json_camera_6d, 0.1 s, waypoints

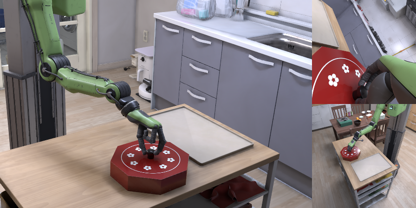R -16 152 1447, 3 100 0, 94 -3 -34, 25, tips 15 26 124, 24 65 126, 6 66 125, -10 43 56. Base. Camera 788, 5 -92 -39
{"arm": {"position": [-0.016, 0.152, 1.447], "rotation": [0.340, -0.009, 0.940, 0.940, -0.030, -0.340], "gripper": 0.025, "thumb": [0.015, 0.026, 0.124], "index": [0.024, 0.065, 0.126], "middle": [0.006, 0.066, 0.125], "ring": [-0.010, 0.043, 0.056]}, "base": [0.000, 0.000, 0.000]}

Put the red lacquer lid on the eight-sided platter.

{"arm": {"position": [-0.016, 0.153, 1.447], "rotation": [0.335, 0.001, 0.942, 0.941, -0.036, -0.335], "gripper": 0.040, "thumb": [0.015, 0.017, 0.124], "index": [0.024, 0.076, 0.126], "middle": [0.006, 0.076, 0.125], "ring": [-0.010, 0.042, 0.059]}, "base": [0.000, 0.000, 0.000]}
